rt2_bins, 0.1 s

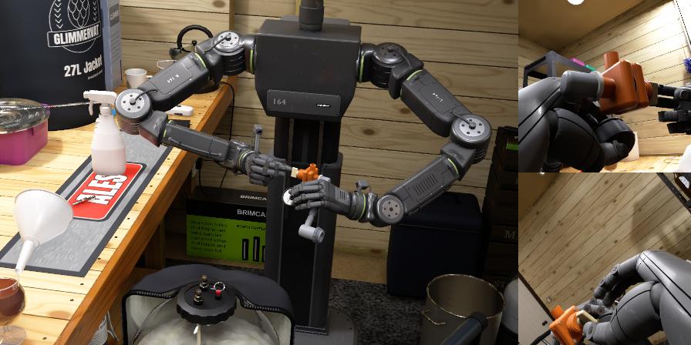R 452 -7 1088, 37 93 3, 89 -36 27, 25, tips 12 20 105, 20 58 105, 6 58 105, -8 34 56, -18 33 50. L 508 28 1051, -5 -94 -32, -50 31 -81, 14, tips 17 -24 104, 18 -51 106, 4 -50 105, -11 -47 101, -23 -47 92. Camera 1878 141 1762, -89 -13 -43, -16 99 3

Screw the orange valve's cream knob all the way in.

0 129 130 128 126 126 129 177 128 128 128 128 128 128 128 128 128 128 128 128 128 128 128 128 128 128 128 128 128 253 128 128 128 128 128 128 128 128 128 128 128 128 128 128 128
